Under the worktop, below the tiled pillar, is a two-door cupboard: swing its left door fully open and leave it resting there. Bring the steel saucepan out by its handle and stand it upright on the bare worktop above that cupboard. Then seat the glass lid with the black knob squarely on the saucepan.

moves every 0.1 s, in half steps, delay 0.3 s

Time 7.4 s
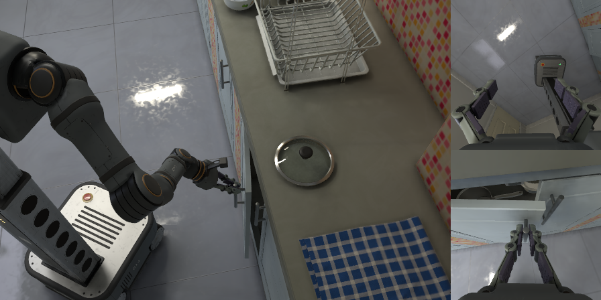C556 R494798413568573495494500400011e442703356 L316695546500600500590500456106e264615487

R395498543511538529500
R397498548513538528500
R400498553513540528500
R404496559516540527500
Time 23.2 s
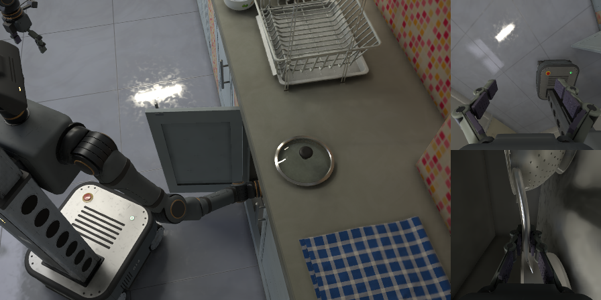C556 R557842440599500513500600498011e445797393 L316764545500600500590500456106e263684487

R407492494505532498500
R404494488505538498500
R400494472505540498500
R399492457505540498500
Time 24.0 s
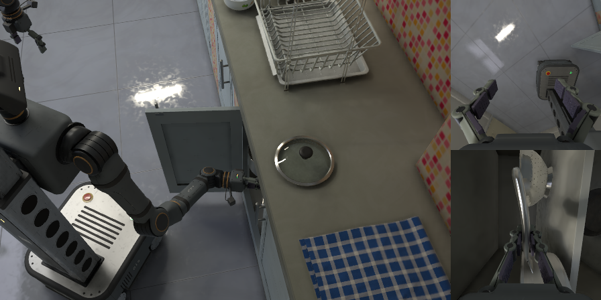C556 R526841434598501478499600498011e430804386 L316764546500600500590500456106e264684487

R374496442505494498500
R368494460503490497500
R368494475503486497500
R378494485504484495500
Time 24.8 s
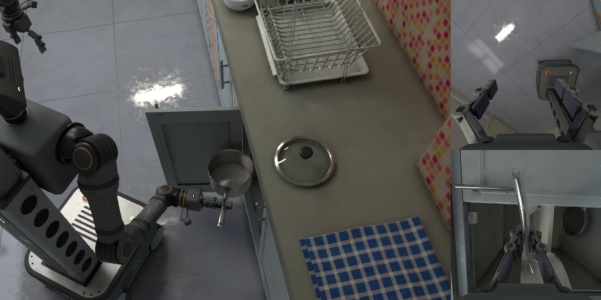C556 R487841418599501485499600498011e404797363 L316764545500600500590500456106e264684488

R489496500
hold
R498496499507498498500
hold
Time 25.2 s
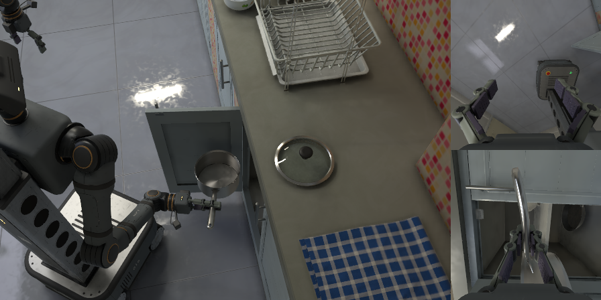C556 R481841417599500489500600498011e398795362 L316764546500600500590500456106e264684488

R498498499509500499500
hold
hold
R500496500
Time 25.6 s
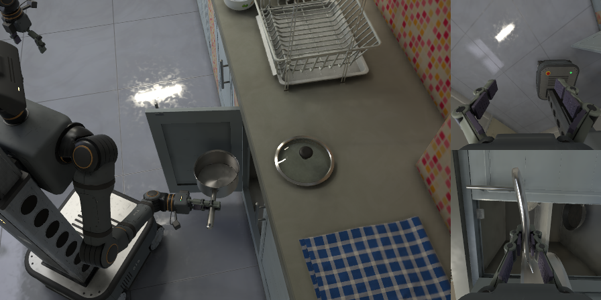C556 R481841417599500490500600499011e397795362 L316764546500600500590500456106e264684488

R500494500 L499496497
R500488500e501490496 L499490497e500492500
R501480498e501480498 L499480497e500484500
R501468498e501470498 L498470499e499472502
R499458497e501460498 L498460499e499462502
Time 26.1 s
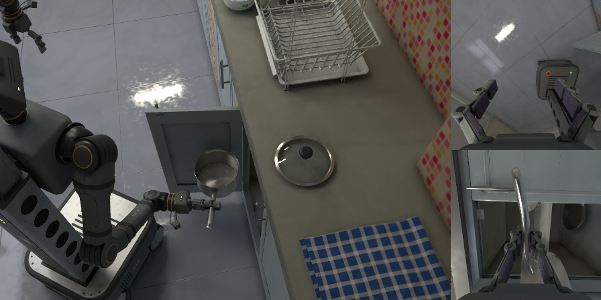C556 R481841417599500489500600499011e397795362 L316764545500600500590500456106e264684487

R498448499e501452498 L498450499e500452500
R498440499e501444496 L499442497e503444499
R500430500e502440494 L499432497e504438495
R500432500e502440494 L499432497e504440495
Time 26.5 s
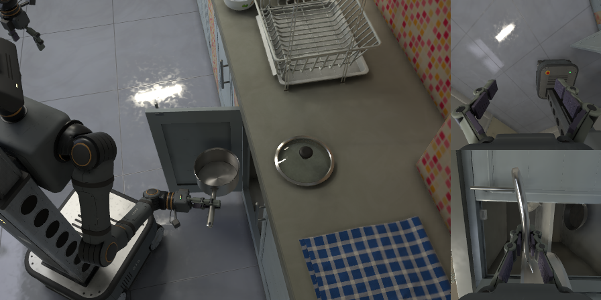C556 R481836417599500489500600499011e397790362 L316759546500600500590500456106e264678487

R500436500e502442494 L498438499e503442497
R498442499e501446498 L498444499e502446501
R498446499e500446500 L498448499e499448502
R498444499e500446500 L499446497e499446502
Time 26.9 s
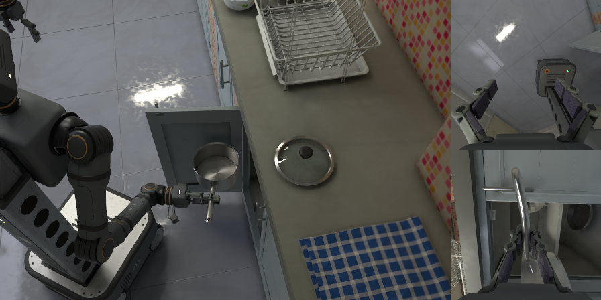C556 R481825417599500489500600500011e398780361 L316748545500600500590500456106e264669487

R501444498e501444498 L499444497e500446500
R501444498e501444498 L499446497e500446500
R501442498e501444498 L499444497e500446500
R498444499e500444500 L499446497e499446502
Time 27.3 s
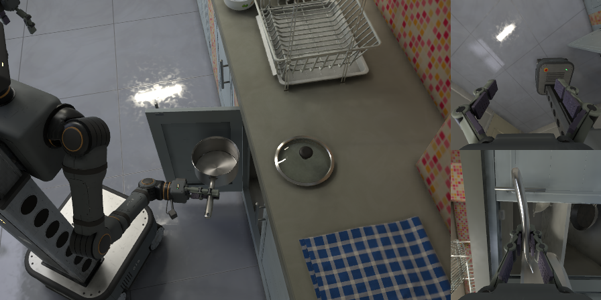C556 R481816417599500489500600499011e397771361 L316740546500600500590500456106e264660487

R498440499e501444498 L499442497e500444500
R498442499e500444500 L499444497e500446500
R498440499e501444498 L498442499e502444501
R500442500e501444498 L498444499e501446503
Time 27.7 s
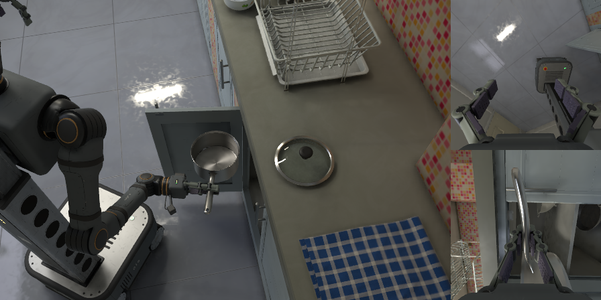C556 R481807417599500489500600499011e398762361 L316731545500600500590500456106e264651487

R500442500e501444498 L498444499e502444501
R500444500e500446500 L499446497e499446502
R499444497e501444498 L499444497e500446500
R499442497e501444498 L499444497e500446500
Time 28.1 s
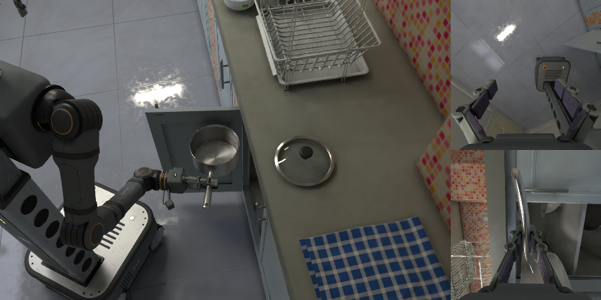C556 R481798417599500489500600499011e398753361 L316721546500600500590500456106e264641487

R499442497e501444498 L499444497e500446500
R498444499e500444500 L499446497e499446502
R498442499e501444498 L499442497e500444500
R498444499e500446500 L499446497e500446500
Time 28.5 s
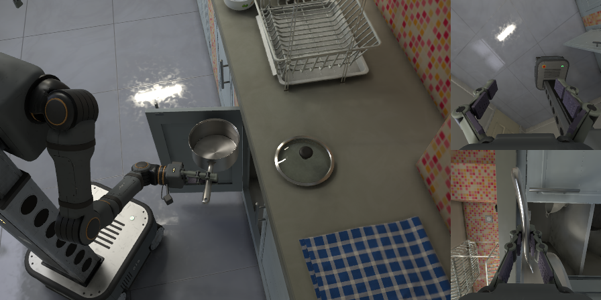C556 R481789417599500489500600500011e398744361 L316712546500600500590500456106e264632487

R498442499e501444498 L499444497e500446500
R499442497e501444498 L499444497e500446500
R501442498e501444498 L498444499e500446500
R501446498e500446500 L498448499e499448502
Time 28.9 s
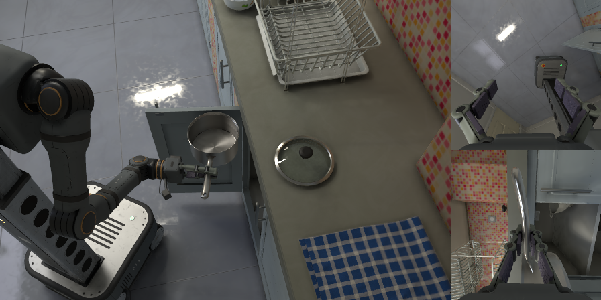C556 R481780417599500489500600500011e397735361 L316704546500600500590500456106e264623487

R500454500e499450504 L499456497e498452506
R498464499e498458506 L499464497e495460507
R498474499e497470503 L499476497e496472505
hold
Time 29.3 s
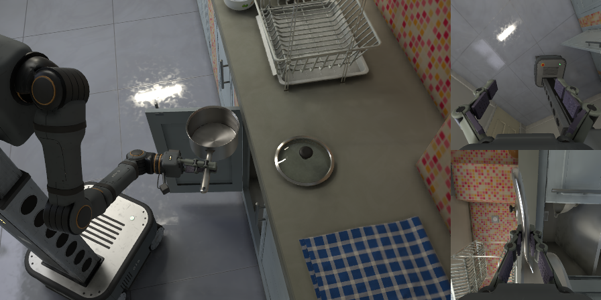C556 R481771417599500489500600500011e398726361 L316695546500600500590500456106e264615487

hold
hold
R499492497
R497476497506498500500
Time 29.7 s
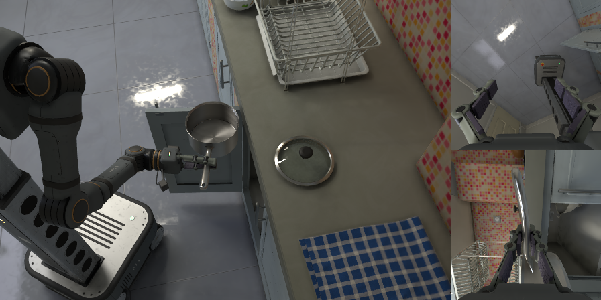C556 R481768417599500489500600499011e397722362 L316691546500600500590500456106e264611488

R496456494
R494424494
R495398492505500498500
R506374496505506498500
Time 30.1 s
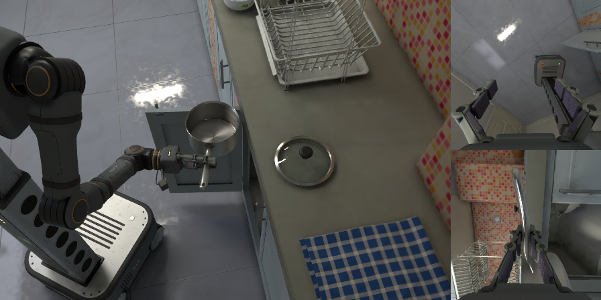C556 R481765417599501490499600500011e398721360 L316691546500600500590500456106e264611488

R523368500506512496500
R557388508505522498500
R588416509505532498500
R617446506505538498500
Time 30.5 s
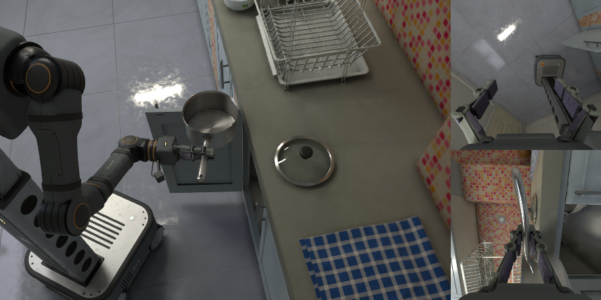C556 R481747416599501487499600500011e407713352 L316691546500600500590500456106e264611488

R632464501505540498500
R637472492505538498500
R637472486505536498500
R637466482505530498500
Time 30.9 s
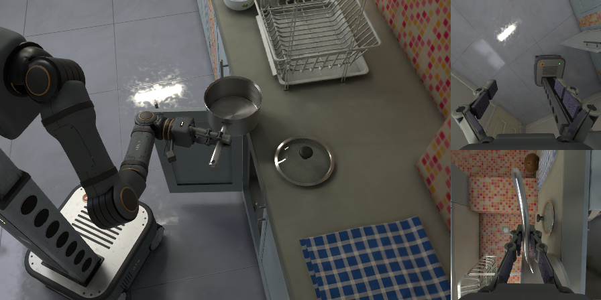C556 R498737417595501468499600500011e437708360 L316691546500600500590500456106e264611488

R637464480505524498500
R637462475505516498500
R637466469505512498500
R633472457506510496500
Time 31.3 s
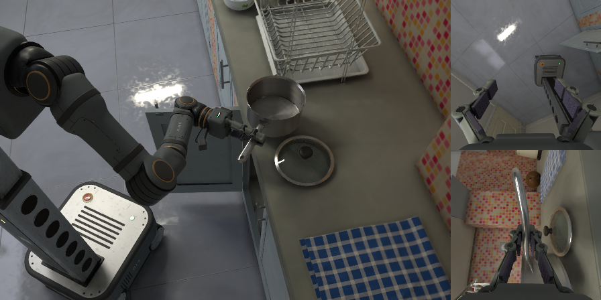C556 R521733415587501451499600500011e455701370 L316691546500600500590500456106e263611488

R628478442506510496500
R618488426506508496500
R611498411505506498500
R599506398505504498500
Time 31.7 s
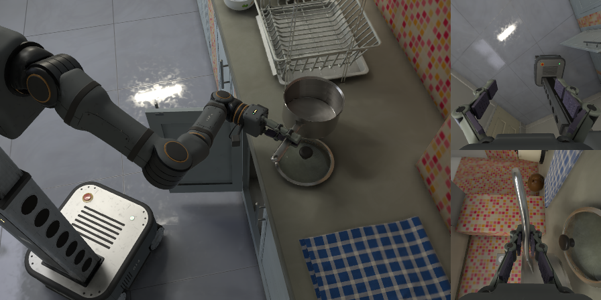C556 R541730410583501445499600500011e461696374 L316691546500600500590500456106e263611488

R588514387505504498500 L494498498
R577516381
R567522375
R555526371
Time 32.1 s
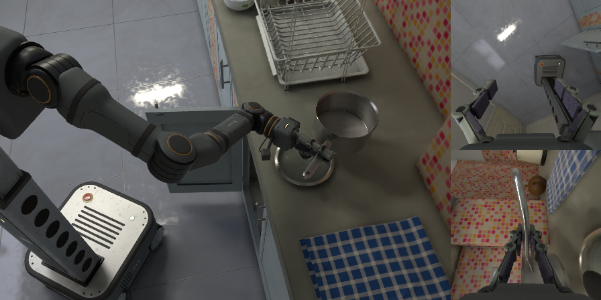C556 R561731394581501442499600500011e464692376 L316691545500600500590500456106e263611488

R545532370
R530536381503498497500
R517540400503496497500
R506540432503494497500
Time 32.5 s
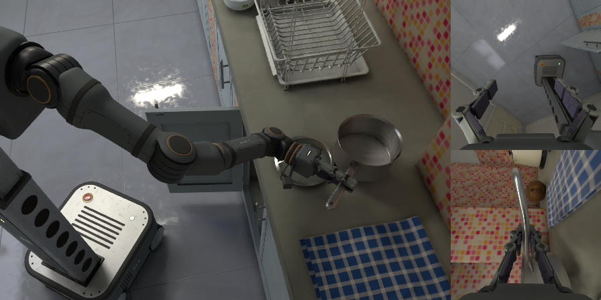C556 R572736374581501441499600500011e463693376 L316691545500600500590500456106e263612488

R499534457
R497528478
R496522488
R496516494505500498500
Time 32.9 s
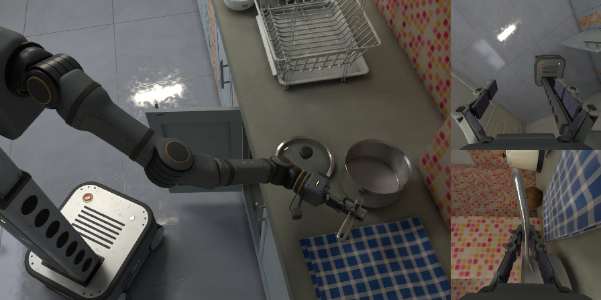C556 R575743361583501444499600500011e461698376 L316691545500600500590500456106e263611488

R494510498
hold
hold
R498502499
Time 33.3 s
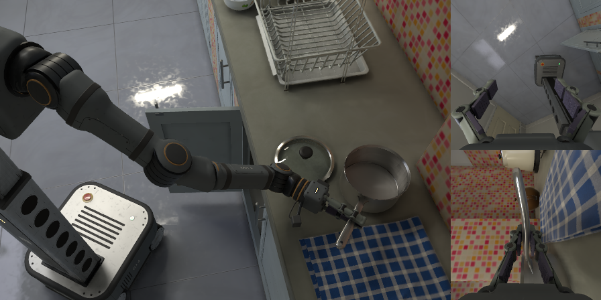C556 R575746359583501444500600502011e460702379 L316691545500600500590500456106e263611488

R498502499
hold
hold
R498498499504500499500
hold
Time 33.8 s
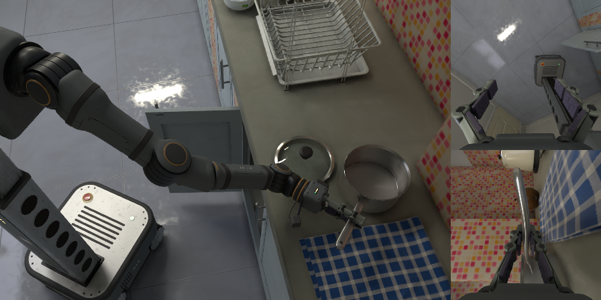C556 R575746359583501444500600502011e460703379 L316691545500600500590500456106e263611488

hold
hold
R498496499504500499500
hold
hold
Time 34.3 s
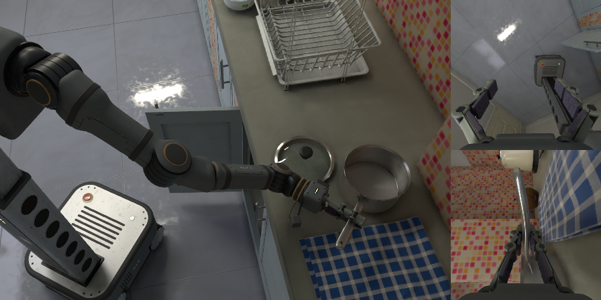C556 R575747359583502444500600503011e460702378 L316691545500600500590500456106e264611488

hold
R496494499504500499500
hold
hold
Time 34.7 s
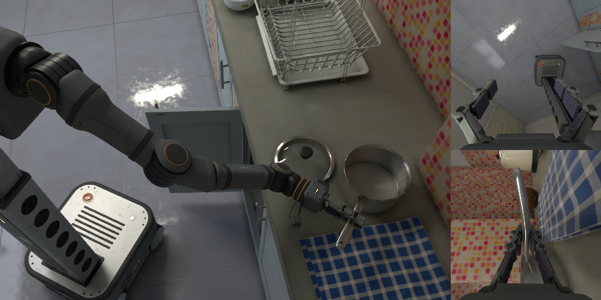C556 R575747359583502444499600503011e460701378 L316691545500600500590500456106e263611488

R498496499
R498496499498500499540
R498496499498500499540
R498498499500500500540
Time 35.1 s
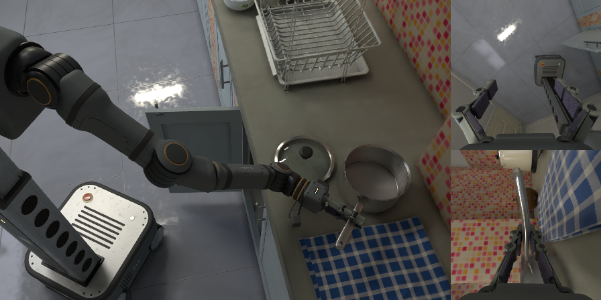C556 R575747359583503444499600504011e460701377 L316691545500600500590500456106e263611488

R498498499503500499540
R496498499503500499540
R496498499500500500535
R496498499500500500500
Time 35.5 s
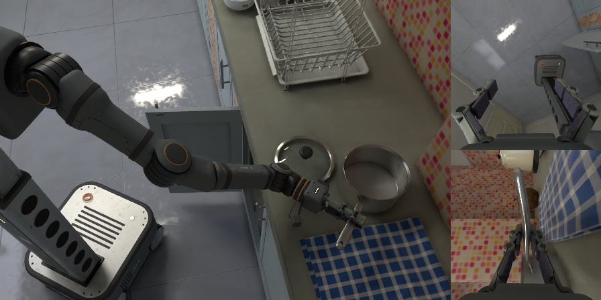C556 R575746359583502444499600503025e460701378 L316691546500600500590500456106e263611488

hold
R497496501
R490496511492498499500
R482496525487498502500
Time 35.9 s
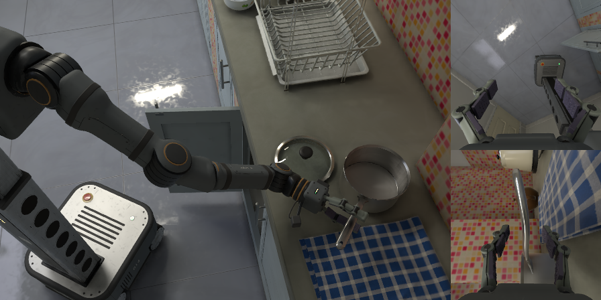C556 R575746359583502444499600503066e460701378 L316691545500600500590500456106e263611488

R464492551483498506500
R450486573481498512500
R444482590477500523500
R444482597471502532500
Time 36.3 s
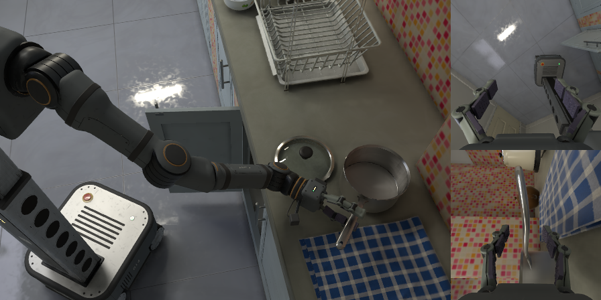C556 R573746363583500445498600498066e459701377 L316691545500600500590500456106e263611488

R453484594471506538500
R461486588470508540500
R471488581474508542500
R473490573473508544500
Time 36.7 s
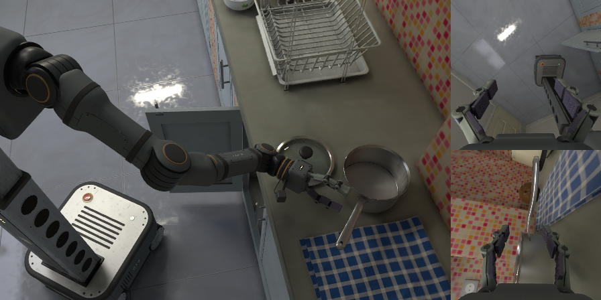C556 R565744376583504444486598485066e460696373 L316691545500600500590500456106e263611488

R475494568475506544500
R475496563477504545500
R476498561480502544500
R474500559480502544500
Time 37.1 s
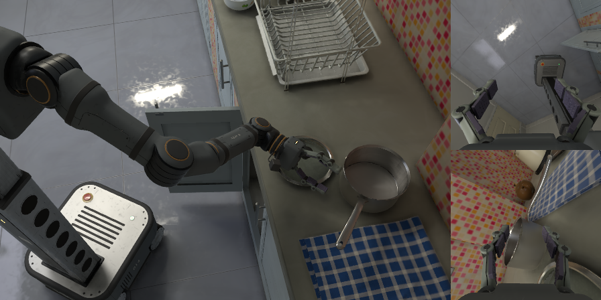C556 R559743391577516439459586470066e462697377 L316691545500600500590500456106e263611487

R473500556479500546500
R471500556481500546500
R472500554483498547500
R472500554483496547500
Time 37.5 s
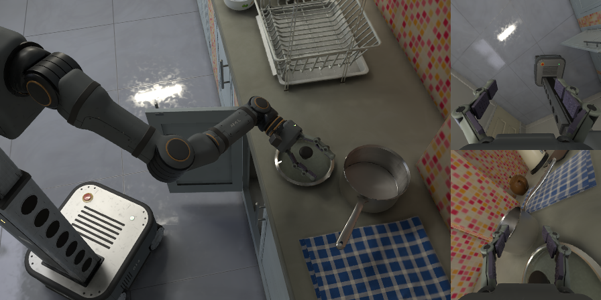C556 R555743401571527435438569462066e462702382 L316691545500600500590500456106e263611487

R472500554485494548500
R471502556485494548500
R471502556487492546500
R472504554487492546500
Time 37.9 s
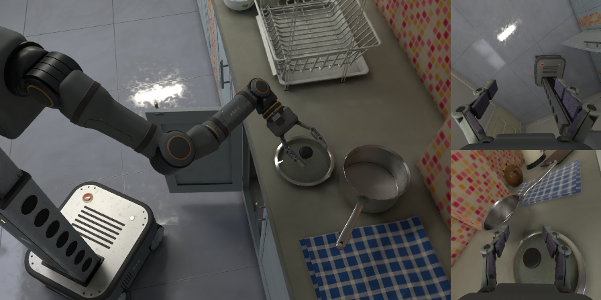C556 R551744411563539433423545455066e462707389 L316691545500600500590500456106e263611487

R473502552490492545500
R474504548491492543500
R479502541493492536500
R485502531494492528500
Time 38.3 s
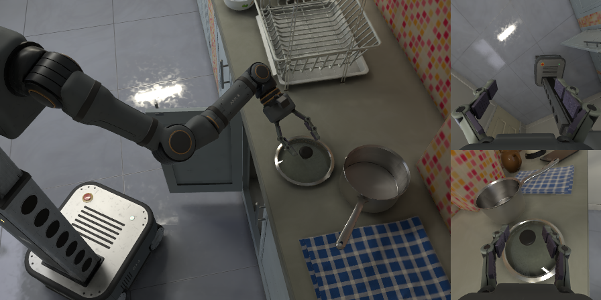C556 R547745420553550432416519449066e461711399 L316691546500600500590500456106e263611487

R489500519496496518500
R492498510498498510500
hold
hold
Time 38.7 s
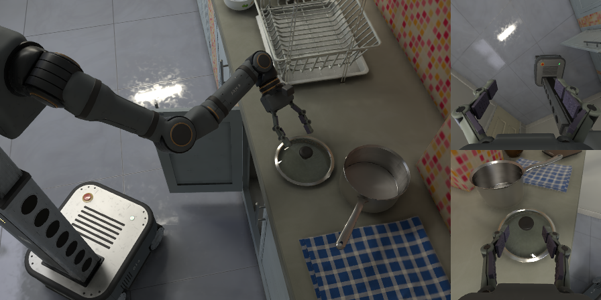C556 R544745426546557432417502445066e461712406 L316691546500600500590500456106e263611487

R499498497500500500500
hold
hold
hold
R505506487
